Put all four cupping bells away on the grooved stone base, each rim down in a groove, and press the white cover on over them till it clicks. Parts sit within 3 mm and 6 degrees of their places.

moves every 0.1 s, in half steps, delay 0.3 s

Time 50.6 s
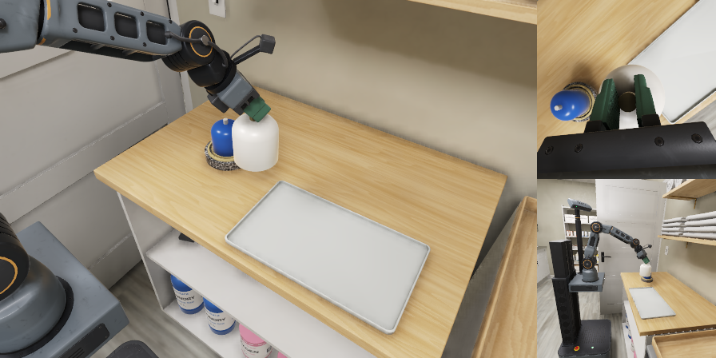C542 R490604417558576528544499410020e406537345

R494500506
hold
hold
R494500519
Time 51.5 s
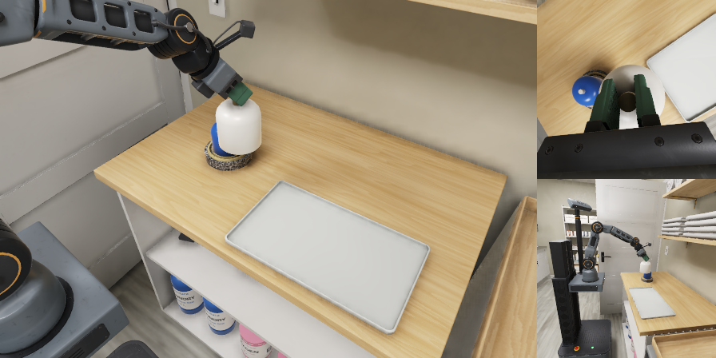C542 R483603429556576533551500414020e406538349

R471506575
R478512558500502500500
R486526540
R490542524500498500500
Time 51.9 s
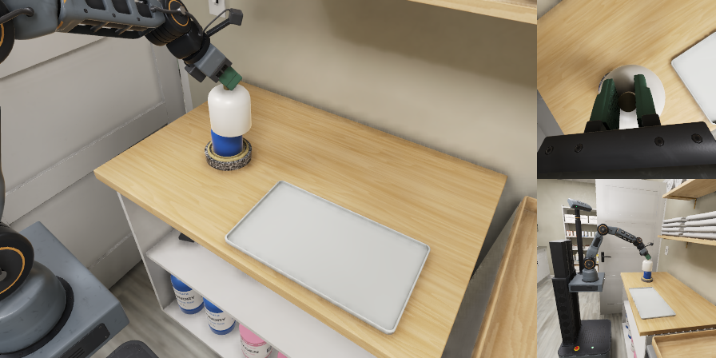C542 R476603447556577532551500414020e409543361

R496554511
R499560504
R498562499
R498556499
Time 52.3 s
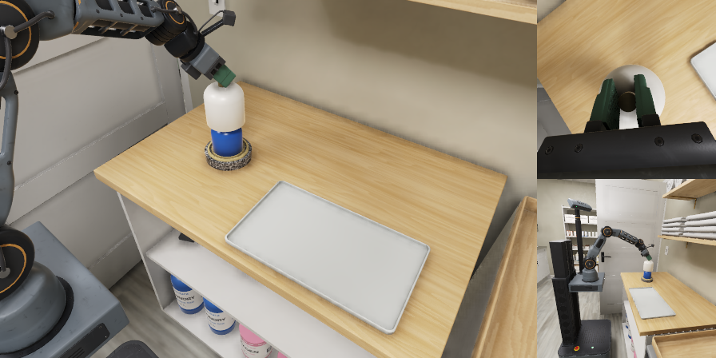C542 R473611455556577532550500414020e410546367

R499548497
R501536498
R501520498
hold
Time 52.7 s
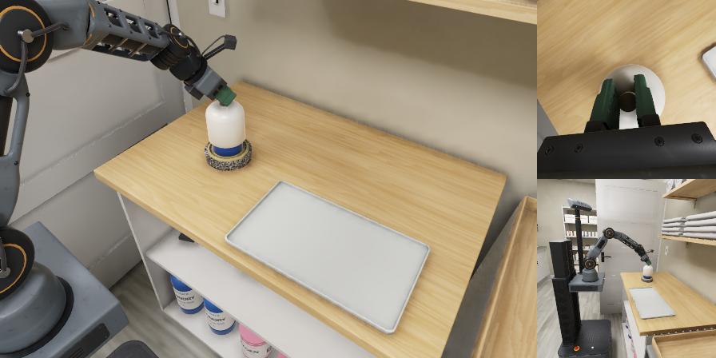C542 R473624455556577532551500414020e412549371

hold
hold
R500504500
R500510500
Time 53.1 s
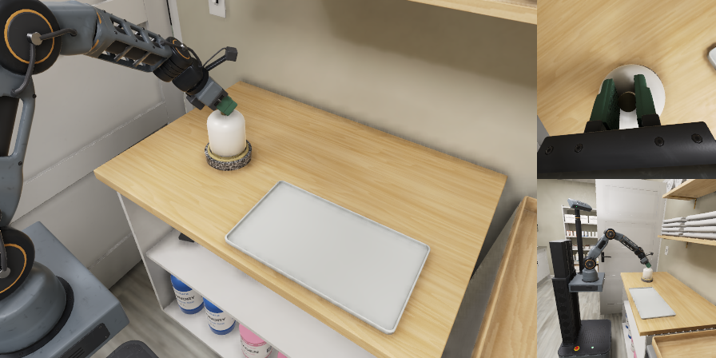C542 R473628455556577532551500414020e412550371

R498514499
R498512499
R500506500
R500502500
